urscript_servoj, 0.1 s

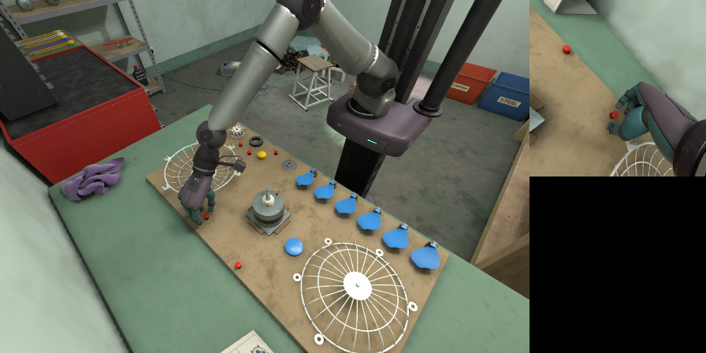R joints 26 52 9 82 43 21 -74, 665 -135 32, 0 0 -100, 97 26 0, 19, tips 15 24 124, 15 73 126, 6 44 74, -10 40 66, -22 39 60. Torso joints 668. Base. Camera 795 263 626, -45 -48 -76, -70 71 -3
servoj([0.4465, 0.9056, 0.1561, 1.4283, 0.7442, 0.3704, -1.2852])
rq_move(204)
set_thumb([0.015, 0.024, 0.124])
set_index([0.015, 0.073, 0.126])
set_middle([0.006, 0.044, 0.074])
set_ring([-0.010, 0.040, 0.066])
set_little([-0.022, 0.039, 0.060])
set_torso([0.668])
set_base([0.000, 0.000, 0.0000])

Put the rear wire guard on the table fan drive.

servoj([0.4243, 0.8657, 0.1213, 1.4317, 0.7438, 0.4067, -1.2588])
rq_move(207)
set_index([0.015, 0.071, 0.126])
set_little([-0.021, 0.039, 0.059])
set_base([0.000, 0.000, -0.0001])
